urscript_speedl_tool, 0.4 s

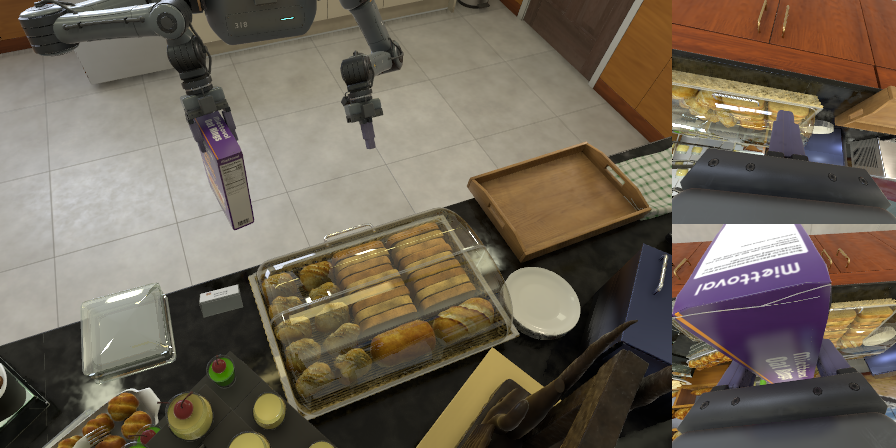R -268 831 829, 24 86 -44, 87 0 49, 71. L 123 974 970, 24 74 -62, 93 0 36, 0. Base. Camera 1175, 2 82 58, 100 -2 0

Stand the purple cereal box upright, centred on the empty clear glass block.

speedl(in_tool([0.000, 0.000, 0.000, 0.00, 0.00, 0.00]), a=5) # right
rq_move(77) # right
speedl(in_tool([0.000, 0.000, 0.000, 0.00, 0.00, 0.00]), a=5) # left
rq_move(254) # left
set_base([0.023, -0.258, -0.001])
